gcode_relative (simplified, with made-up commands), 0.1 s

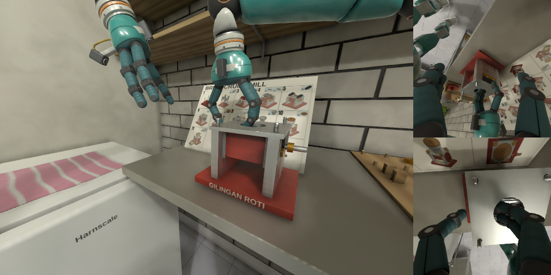R 487 -206 140, 2 -13 -99, -82 -57 5, 54, tips 0 -37 145, 12 35 147, -12 34 147. L 515 -44 196, -14 -40 -91, 94 -34 0, 126, tips 0 75 146, 12 -74 146, -12 -74 147. Base. Head -20 14. Camera 196 -32 185, 91 -33 -24, -34 -94 0

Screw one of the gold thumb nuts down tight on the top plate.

T1 G91 G1 X0.0 Y0.0 Z0.0 A0.0 B0.0 C0.0 S57.3
